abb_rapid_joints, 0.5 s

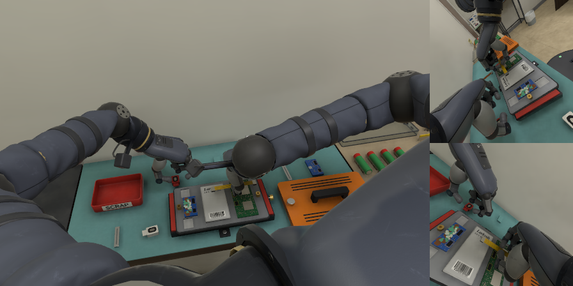R joints 66 16 -95 107 27 -96 105, 478 4 47, 3 0 -100, 98 -22 3, 0, tips 18 35 106, 19 54 108, 7 44 69, -10 41 62, -22 40 56. L joints 75 34 -95 71 121 -60 -79, 551 118 46, 0 -2 -100, 21 98 -2, 18, tips 17 -24 107, 17 -70 108, 6 -43 74, -10 -40 66, -22 -39 60. Torso joints 755. Base. Camera 19 194 608, 72 -24 -65, -36 -93 -6
T_ROB_R: MoveAbsJ [65.5,16.0,-94.9,106.5,26.8,-96.0,104.6], vmax, fine, tool0;
T_ROB_R: g_MoveTo 0.0;
T_ROB_R: Set_thumb [17.6,35.1,106.2];
T_ROB_R: Set_index [19.0,54.1,107.8];
T_ROB_R: Set_middle [6.8,43.6,68.8];
T_ROB_R: Set_ring [-9.7,40.9,61.6];
T_ROB_R: Set_little [-21.6,40.2,55.7];
T_ROB_L: MoveAbsJ [75.1,33.8,-95.2,71.4,121.2,-60.1,-79.1], vmax, fine, tool0;
T_ROB_L: g_MoveTo 17.7;
T_ROB_L: Set_thumb [16.9,-23.9,106.5];
T_ROB_L: Set_index [17.0,-70.0,107.6];
T_ROB_L: Set_middle [6.3,-43.2,73.7];
T_ROB_L: Set_ring [-9.9,-39.9,66.0];
T_ROB_L: Set_little [-21.6,-38.6,59.8];
Set_torso [755.4];
Set_base [0.0,0.0,0.0];

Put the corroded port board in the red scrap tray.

T_ROB_R: MoveAbsJ [68.1,35.5,-93.7,109.9,30.5,-82.3,94.9], vmax, fine, tool0;
T_ROB_R: Set_thumb [17.7,38.6,104.6];
T_ROB_R: Set_index [19.7,50.2,105.7];
T_ROB_R: Set_middle [6.7,43.6,69.6];
T_ROB_R: Set_ring [-9.7,41.1,61.5];
T_ROB_R: Set_little [-21.4,40.2,55.7];
T_ROB_L: MoveAbsJ [73.4,43.8,-98.3,92.1,116.1,-50.8,-70.8], vmax, fine, tool0;
T_ROB_L: Set_thumb [16.9,-23.7,106.5];
T_ROB_L: Set_index [17.0,-70.0,107.5];
T_ROB_L: Set_middle [6.4,-43.2,73.8];
T_ROB_L: Set_ring [-9.9,-39.9,66.1];
T_ROB_L: Set_little [-21.3,-38.5,59.2];
